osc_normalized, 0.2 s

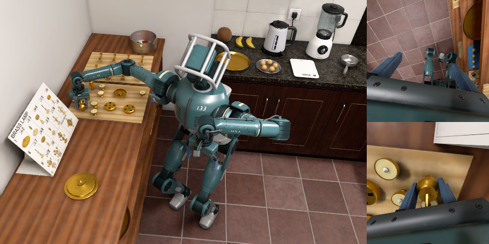R 237 -689 41, 0 0 -100, 75 -66 0, 44. L 381 228 323, 0 0 -100, 0 -100 0, 110. Base. Camera 1208 657 1407, -62 -39 -68, -57 82 4

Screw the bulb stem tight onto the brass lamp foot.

[0.015, 0.010, 0.169, -0.002, 0.002, 0.028, 0.38, 0.000, 0.000, 0.000, 0.000, 0.000, 0.000, -1.00, 0.000, 0.000, 0.000]
